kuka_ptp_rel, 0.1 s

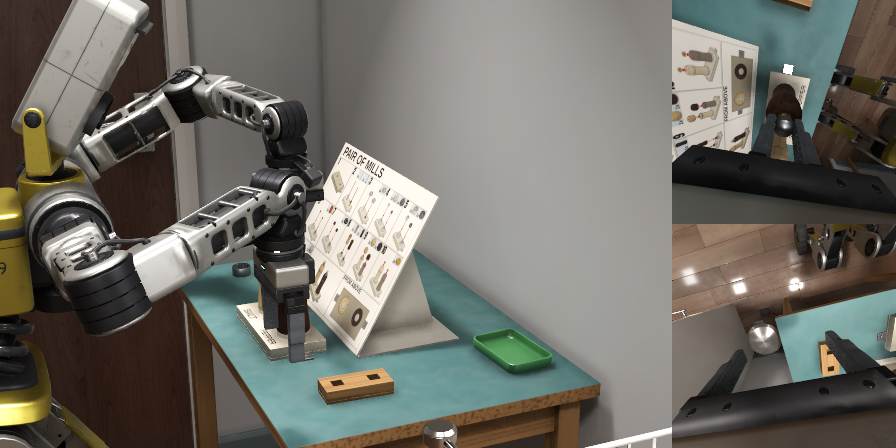R joints 20 99 -3 123 107 -99 33, 301 -379 164, 0 0 -100, 0 100 0, 110. L joints 117 1 -99 79 -62 87 -17, 410 -66 188, 0 0 -100, -100 4 0, 24. Torso joints 316. Base. Camera -79 -1690 773, 32 90 -31, 94 -34 -2

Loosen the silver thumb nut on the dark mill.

R: PTP_REL {A1 -0.08, A2 0.01, A3 0.11, A4 0.02, A5 0.01, A6 -0.01, A7 0.04}
L: PTP_REL {A1 0.97, A2 -0.06, A3 -1.22, A4 0.15, A5 1.21, A6 -0.89, A7 11.19}
L: GRIP(13.9)
